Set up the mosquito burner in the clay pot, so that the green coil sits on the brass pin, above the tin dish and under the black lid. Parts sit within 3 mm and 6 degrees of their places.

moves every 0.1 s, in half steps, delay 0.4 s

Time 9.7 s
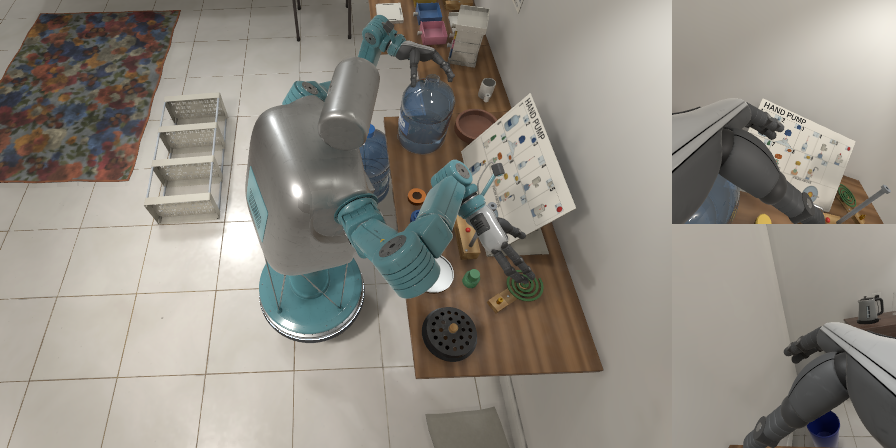C559 R594699347581551470480476405096t515488623i521606624m504606625e526665326 L563702489526533409405495470096t515512623i521394624m504394625e510755542

hold
R498494498e496492501 L498492500e491490508
R496478499e489474504 L496478499e475468519
R494460499e485454507 L496460499500500498500e462446525
R496450499500500498500e483444509 L496448499e462432523
R500448500e485444509 L498448500e468432516
R502456500e489448508 L500456500e473442509
R502462502e494450509 L502464502e474450505
R502466502e498450509 L504468501e472452505
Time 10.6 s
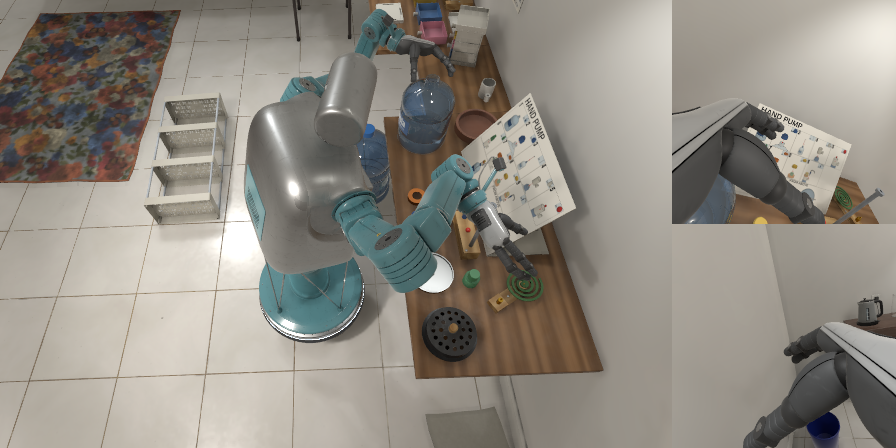C559 R593692346581551470480476405096t515488623i521606624m504606625e522657328 L563694488527533409405496470096t515512623i521394624m504394625e503744546

R504476501500500502500e504450511 L504478501e468458504
R504492501e504468509 L504492501500500502500e476476504
Le491492504
hold
L500498500
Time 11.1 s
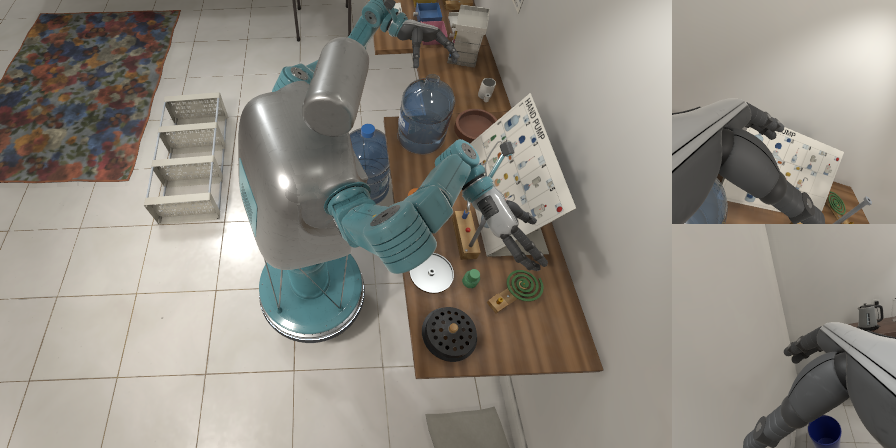C559 R594682347581551470480476405096t515488623i521606624m504606625e521646330 L563685488527533409405496471096t515512623i521394624m504394625e498733548

hold
hold
Li499500500m500510500
Li497500500m500534493
Li495500500m501554471
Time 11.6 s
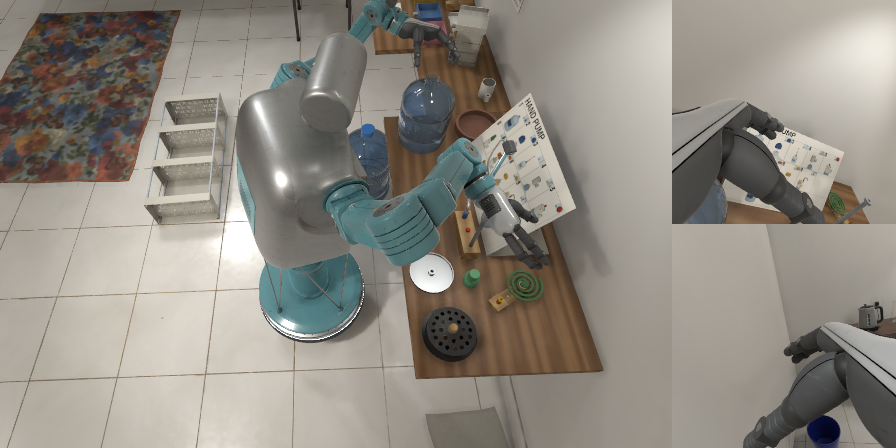C559 R594682347581551470480476405096t515488623i521606624m504606625e522642331 L563684489526533409405495471096t515512623i521394624m504394625e495730549

Li495500500m502547457
Lm502525463
hold
Lm500502493
Lm500500495
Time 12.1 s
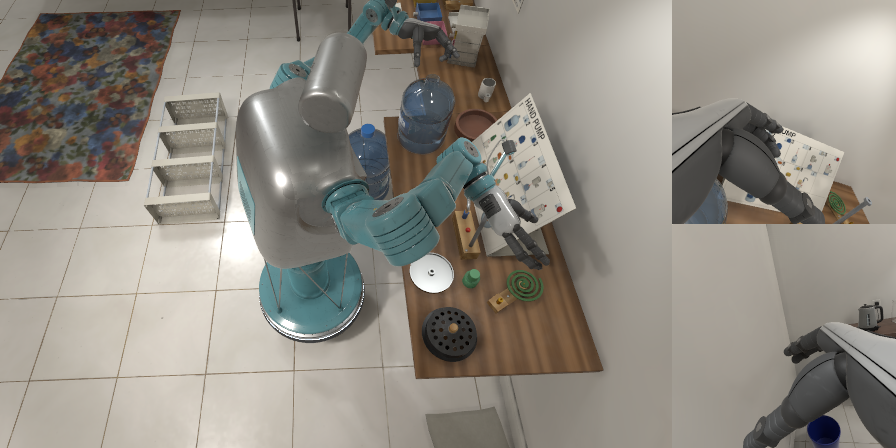C559 R594682347581551470480476405096t515488623i521606624m504606625e522642331 L564684489526533409405495471075t515512623i516395624m505449597e495730549

Lm500500496
hold
hold
L501514486502500500500t500495502i500511502
L502528467504502501500t500489502i500517502
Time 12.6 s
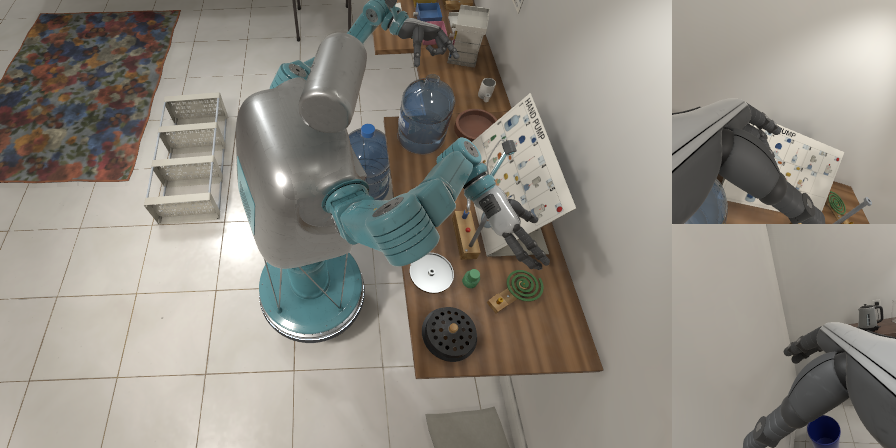C559 R594682347581551470480476405096t515488623i521606624m504606625e522642331 L564684489526533409405495471072t515512623i515395624m506456575e495730549

L504542444506504501500t500489501i500515501
L503552430507504503500t500488500i500511500
L501560420509502502500t500490500i500511500
L501562416513502502500t500490500i500511500
L500562413515504503500t500489500i500504500
L500564413515504503500t500490500i500503500
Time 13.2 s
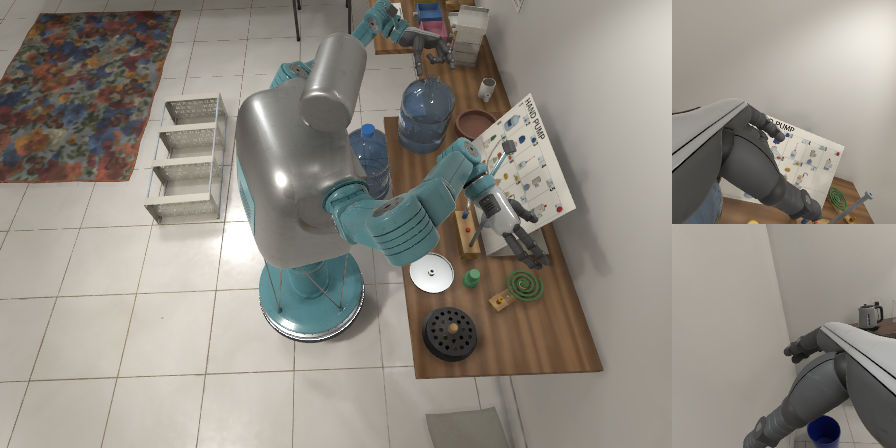C559 R594682347581551470480476405096t515488623i521606624m504606625e522642331 L564690482525535410404496472054t515503625i515410626m506456575e496732547

L500564414515504503500t500499500i500506500
L501564416515504505500t500489499i501517497m500500497
L500564414515506505500t500498500i500500499m501500500
L501566416515506503500t500498499i500494500m500500501
L501568416517506503500t500502500
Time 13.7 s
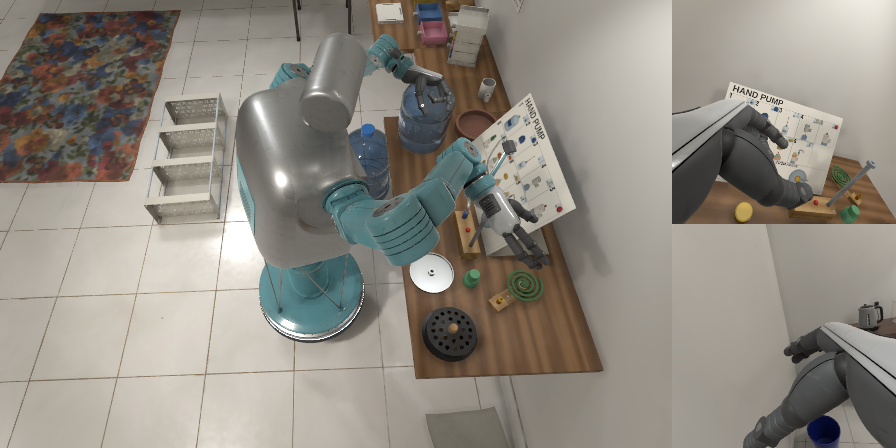C559 R594682347581551470480476405096t515488623i521606624m504606625e522642331 L564709458521547414403496474031t515485625i515423626m506456575e505739536

L503570418517508503500
L503570418515510503500
L501570418515510503500
L501570420514512501500
L501572420512514500500e512512453
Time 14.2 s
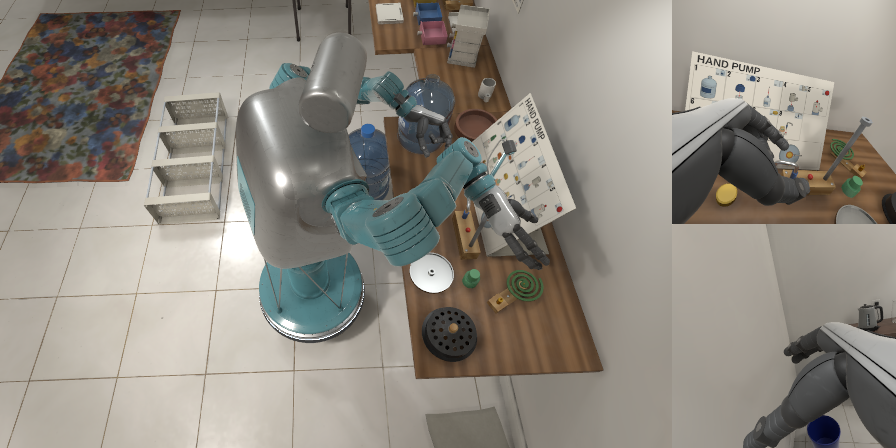C559 R594682347580551470480476405096t515488623i521606624m504606625e522642331 L564727435514560421402496479027t515482624i515424625m506457574e514744521

L502572422510516500500
L504572422508516499500
L504572422508516499500e505510450
L504572422507516497500e519488460
L504570424506516497500e533466467
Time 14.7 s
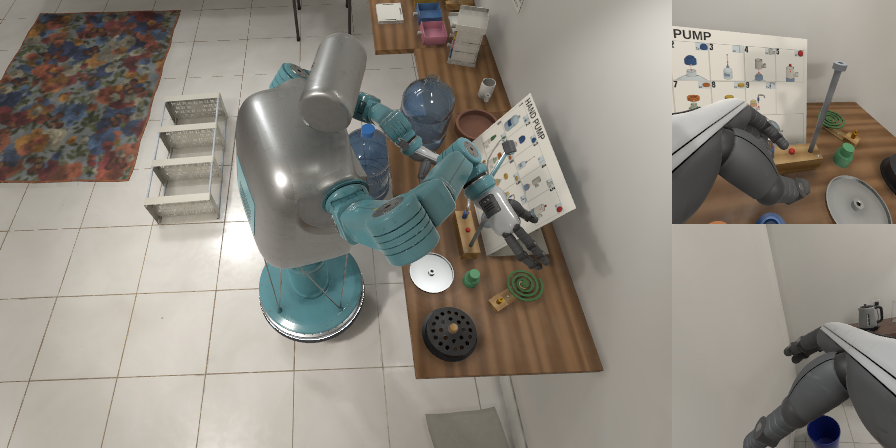C559 R594682347580551470480476405096t515488623i521606624m504606625e522642331 L565744416506569428401496488028t515483624i515424625m506456574e517747509

L505566430504514497500e530468464
L503558440504512497500e514488457
R500500500 L503548451504508497500e502502457
L502536465504506497500
L502524477
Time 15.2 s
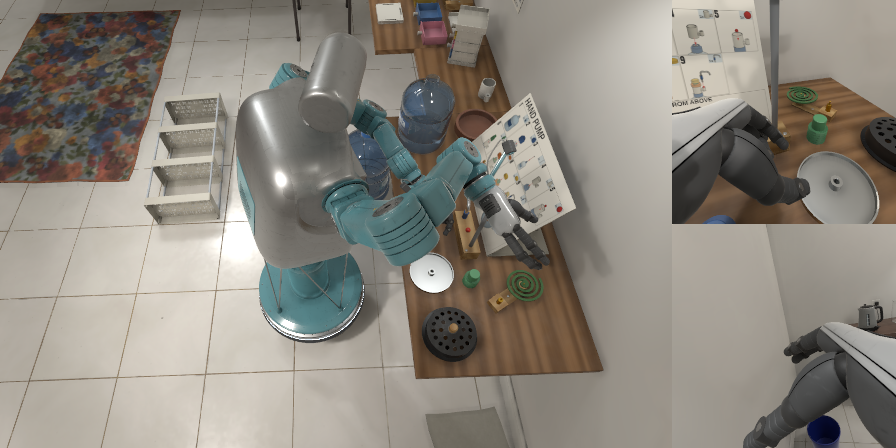C559 R594682347581551470480476405096t515488623i521606624m504606625e522642331 L565766393496574433400499505028t515483624i515424625m506456574e523745495

L500512488
L499504496502500500500
hold
L500500502500500500500
L500502498t500496500i500502500
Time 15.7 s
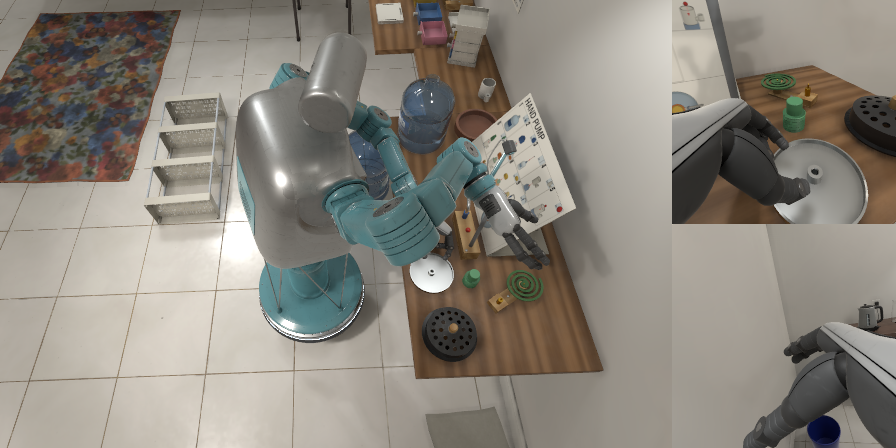C559 R594682347581551470480476405096t515488623i521606624m504606625e522642331 L566776384493576436401500511028t515483624i515424625m506456574e523745488

L498510488t500494500i500504500
L496518478t500494500
L495524472t500495500i500504500
L497526474t500496500i500504500
L496522480t500496500
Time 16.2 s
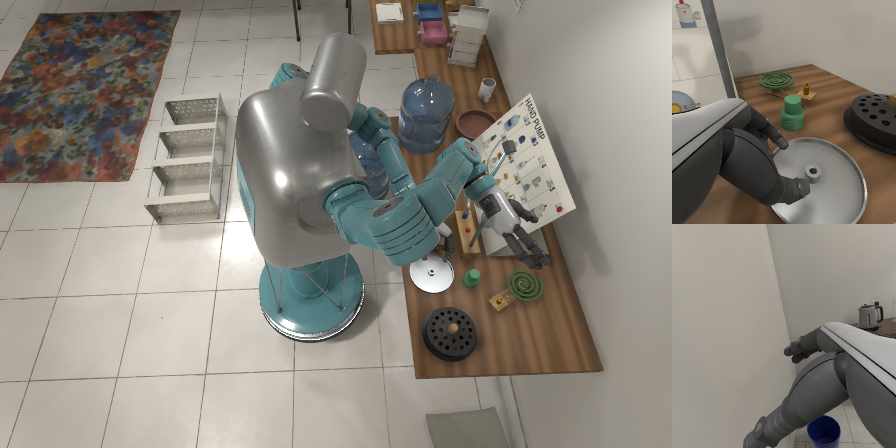C559 R594682347581551470480476405096t515488623i521606624m504606625e522642331 L565777383493577436401501511025t515481624i516425625m506456574e523746486

L497516486t500496500i500504500
L499508492t500496500
Lt499496500i499504500
Lt499496500i499504500
Lt500496500i500504500
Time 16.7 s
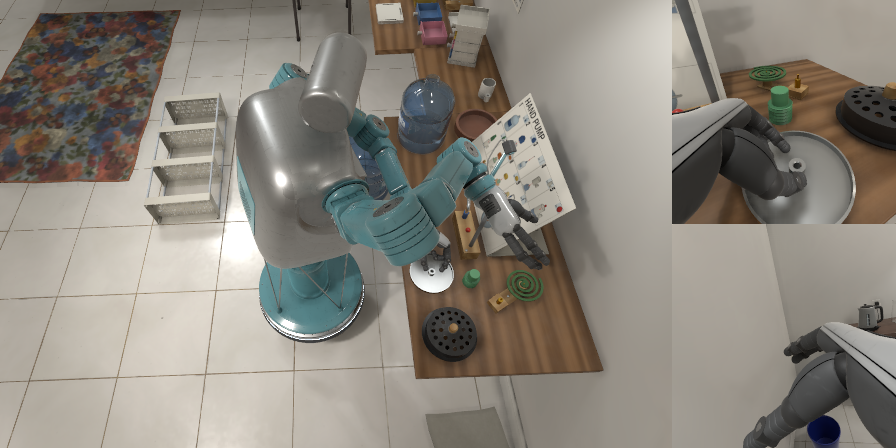C559 R594682347581551470480476405096t515488623i521606624m504606625e522642331 L564783377493577436401500511015t516474624i516430625m506456574e521748480

Lt500495500i500505500
Lt500495500i500505500
Lt500498499i500502499
Lt501494498i501505498m500500498
Lt501490496i502509497m500500497
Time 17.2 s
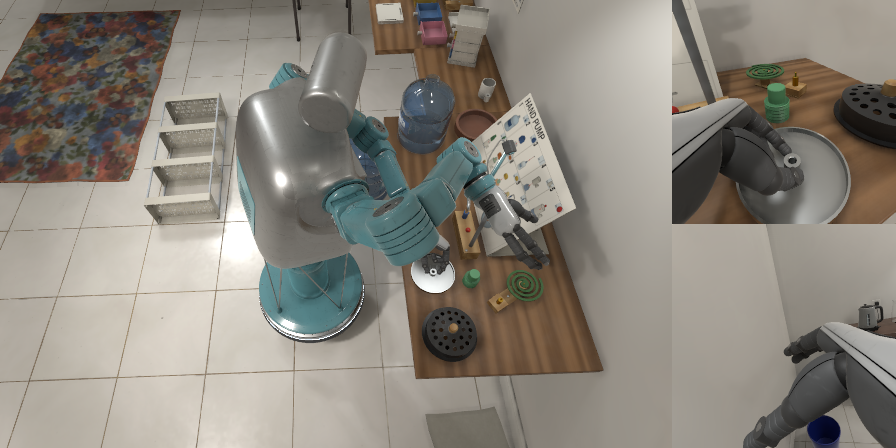C559 R594682347581551470480476405096t515488623i521606624m504606625e522642331 L564783376493577436401500511008t515469625i515435625m506456574e520748479

Lm500500497
L500496500t501490497i501510497m500500497
L500482502498502502500m500500497
L503462507498504502500m500500497e519478513
L505444526500512500500m500500497e529464535
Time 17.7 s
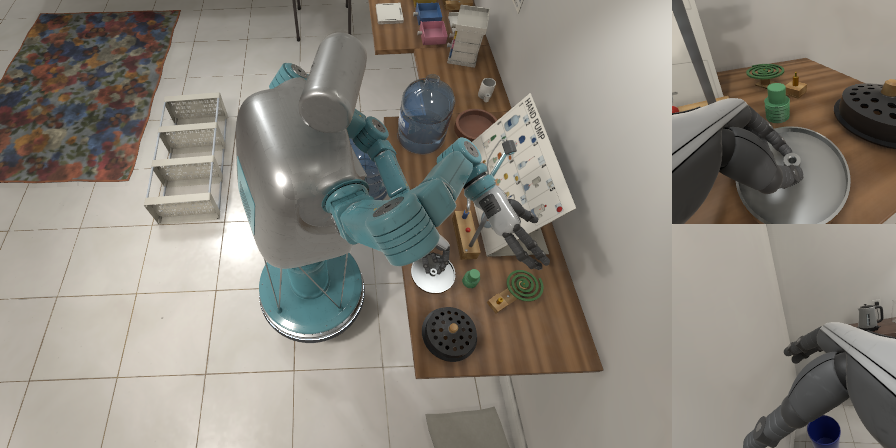C559 R594682347581551470480476405096t515488623i521606624m504606625e522642331 L564783376493577436401500511004t515466624i516437625m506456572e520748480

L504432544500522498500e533452559
L497428562500530500500m500500497e533442579
L486424568500536500500e530434586
L474428568500540500500m500500497e522432583
L465432563500542500500
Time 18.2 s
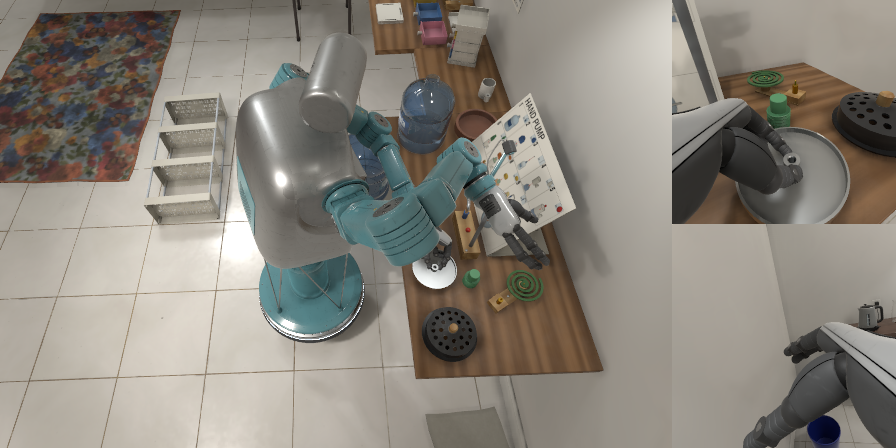C559 R594682347581551470480476405096t515488623i521606624m504606625e522642331 L565776378490576436401500515004t515466624i515437625m506456568e524744483

L460438558500540500500
L456442557500540502500m500499498
L453446555500540502500
L453448553498542500500
L457452553498542500500
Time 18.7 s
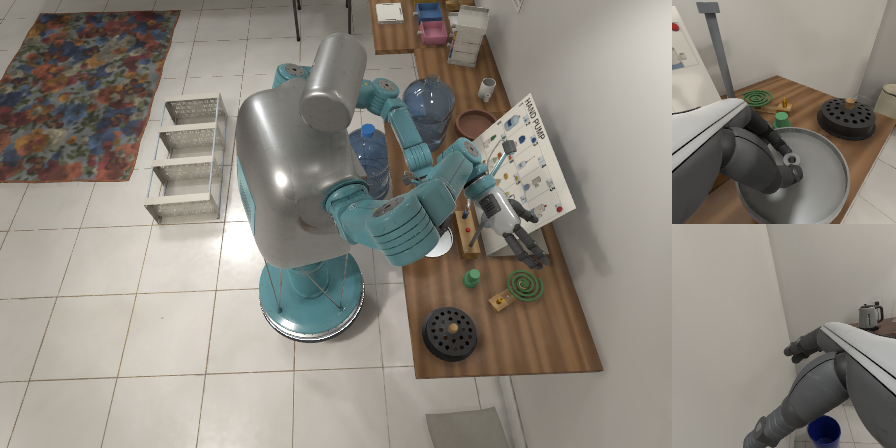C559 R594682347581551470480476405096t515488623i521606624m504606625e522642331 L559758395471577443411500545004t515466624i515437625m506456564e530728504

L459454554500540502500
L467454555500540502500
L474456558500540500500
L490458565500540500500
L503456571500540502500
